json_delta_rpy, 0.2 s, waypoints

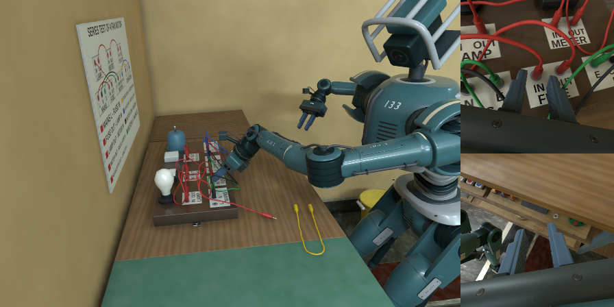R 190 -517 81, 57 41 -71, 59 -81 1, 28. L 599 -128 69, 64 -29 -71, -40 -92 1, 28. Base. Camera 641 956 595, -8 -92 -38, -99 10 -5

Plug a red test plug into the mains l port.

{"right": {"position": {"x": -0.4, "y": 0.3, "z": 0.2}, "rotation": {"roll": -0.2, "pitch": 0.0, "yaw": -0.3}}, "left": {"position": {"x": -41.1, "y": 20.3, "z": 48.4}, "rotation": {"roll": -5.4, "pitch": 8.8, "yaw": 1.9}}, "base": {"forward": -0.1, "left": 0.3, "turn_left": 0.0}}
